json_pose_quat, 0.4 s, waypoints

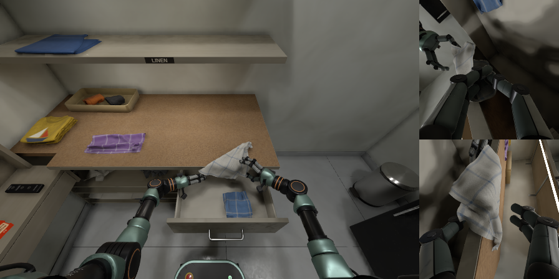R 540 -168 808, 63 74 -24, 16 19 97, 76, tips 0 -47 145, 12 46 147, -12 46 146. L 539 36 732, 42 -87 -24, 52 45 -72, 0, tips 0 4 146, 12 -3 147, -12 -4 148. Base. Head 0 48. Camera 132 -1 1465, 67 0 -74, 0 -100 0
{"right": {"position": [0.540, -0.168, 0.808], "rotation": [0.211, 0.271, 0.741, 0.577], "gripper": 0.076, "thumb": [0.000, -0.047, 0.145], "index": [0.012, 0.046, 0.147], "middle": [-0.012, 0.046, 0.146]}, "left": {"position": [0.539, 0.036, 0.732], "rotation": [0.342, 0.109, 0.781, -0.511], "gripper": 0.000, "thumb": [0.000, 0.004, 0.146], "index": [0.012, -0.003, 0.147], "middle": [-0.012, -0.004, 0.148]}, "base": [0.000, 0.000, 0.000], "head": [-0.001, 0.837]}

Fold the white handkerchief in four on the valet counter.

{"right": {"position": [0.532, -0.170, 0.819], "rotation": [0.211, 0.271, 0.740, 0.578]}, "left": {"position": [0.539, 0.036, 0.731], "thumb": [0.000, -0.021, 0.129], "index": [0.012, 0.018, 0.135], "middle": [-0.012, 0.019, 0.135]}}
